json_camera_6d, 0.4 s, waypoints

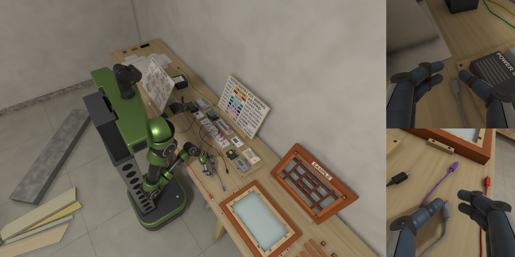R 126 296 1425, 47 88 13, -57 41 -71, 21, tips 0 -20 146, 12 19 146, -12 19 146. L -96 -197 1792, -16 -21 96, 99 -3 16, 22, tips 0 21 145, 12 -19 147, -12 -19 147. Base. Camera 1360, 0 -62 -79
{"right": {"position": [0.126, 0.296, 1.425], "rotation": [0.675, -0.256, -0.692, -0.572, 0.410, -0.710], "gripper": 0.021, "thumb": [0.000, -0.020, 0.146], "index": [0.012, 0.019, 0.146], "middle": [-0.012, 0.019, 0.146]}, "left": {"position": [-0.096, -0.197, 1.792], "rotation": [0.009, -0.978, -0.207, 0.986, -0.025, 0.162], "gripper": 0.022, "thumb": [0.000, 0.021, 0.145], "index": [0.012, -0.019, 0.147], "middle": [-0.012, -0.019, 0.147]}, "base": [0.000, 0.000, 0.000]}

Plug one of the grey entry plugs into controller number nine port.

{"right": {"position": [0.119, 0.316, 1.460], "rotation": [0.700, -0.352, -0.621, -0.430, 0.487, -0.761], "gripper": 0.021, "thumb": [0.000, -0.020, 0.145], "index": [0.012, 0.019, 0.146], "middle": [-0.012, 0.019, 0.146]}, "left": {"position": [-0.097, -0.196, 1.791], "rotation": [0.009, -0.978, -0.207, 0.986, -0.025, 0.162], "gripper": 0.023, "thumb": [0.000, 0.021, 0.146], "index": [0.012, -0.019, 0.147], "middle": [-0.012, -0.019, 0.147]}, "base": [0.000, 0.000, 0.000]}
